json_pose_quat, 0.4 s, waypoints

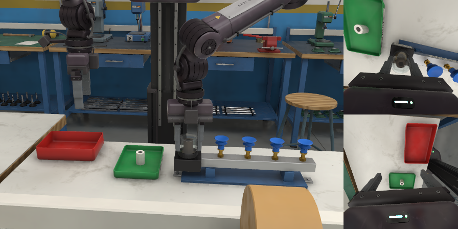R 406 -187 200, 0 0 -100, -99 -14 0, 110. L 442 95 88, 0 0 -100, -12 99 0, 44. Base. Camera 1301 106 475, -94 -6 -33, -7 100 1
{"right": {"position": [0.406, -0.187, 0.200], "rotation": [0.001, 0.754, -0.657, 0.000], "gripper": 0.110}, "left": {"position": [0.442, 0.095, 0.088], "rotation": [0.001, -0.062, 0.998, -0.002], "gripper": 0.044}, "base": [0.000, 0.000, 0.000]}

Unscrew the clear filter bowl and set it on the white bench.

{"right": {"position": [0.405, -0.187, 0.201], "rotation": [0.002, 0.754, -0.657, 0.000]}, "left": {"position": [0.437, 0.094, 0.087], "rotation": [0.001, -0.486, 0.874, -0.001], "gripper": 0.033}}
